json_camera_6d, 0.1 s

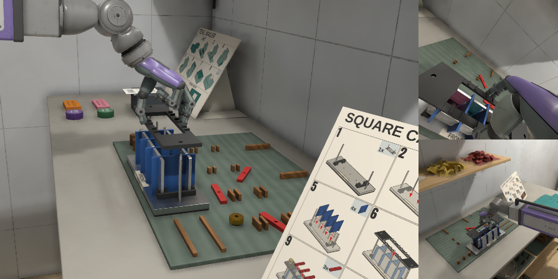R -96 -46 985, -7 96 28, 97 0 25, 70, tips 15 4 123, 24 88 123, 6 90 123, -8 29 64, -17 31 57. Base. Camera 1229, 4 -95 -32
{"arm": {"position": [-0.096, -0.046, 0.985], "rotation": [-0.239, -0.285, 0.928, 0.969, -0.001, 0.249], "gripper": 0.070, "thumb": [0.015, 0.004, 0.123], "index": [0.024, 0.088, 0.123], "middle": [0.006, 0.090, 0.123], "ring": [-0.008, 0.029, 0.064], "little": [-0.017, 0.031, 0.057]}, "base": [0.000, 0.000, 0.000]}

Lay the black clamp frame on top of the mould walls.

{"arm": {"position": [-0.095, -0.043, 0.985], "rotation": [-0.243, -0.272, 0.931, 0.967, 0.011, 0.255], "gripper": 0.055, "thumb": [0.016, 0.038, 0.117], "index": [0.023, 0.071, 0.123], "middle": [0.006, 0.071, 0.120], "ring": [-0.009, 0.029, 0.063], "little": [-0.016, 0.031, 0.058]}, "base": [0.000, 0.000, 0.000]}
